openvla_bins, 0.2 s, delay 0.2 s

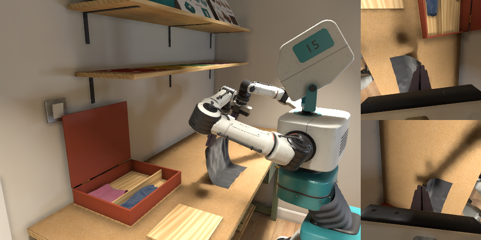R 259 57 1411, -34 88 32, 82 45 -37, 2. L 134 111 1203, -25 85 47, -81 -44 37, 2. Base. Camera 596, -1 -97 -25

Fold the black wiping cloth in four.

121 133 133 130 127 131 7 121 134 134 130 127 131 7 128 128 128
